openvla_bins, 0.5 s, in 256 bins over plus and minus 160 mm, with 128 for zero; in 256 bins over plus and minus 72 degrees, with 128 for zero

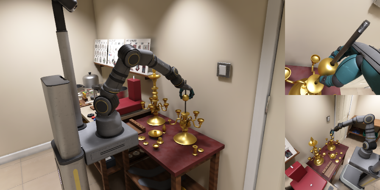R 274 14 1214, 3 81 59, 100 -7 5, 39, tips 13 13 104, 20 65 105, 5 65 105. Base. Camera 704, -6 -95 -31

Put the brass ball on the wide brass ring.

131 178 144 128 128 128 75 127 129 128 128 128 128 128 128 128 128 128 128
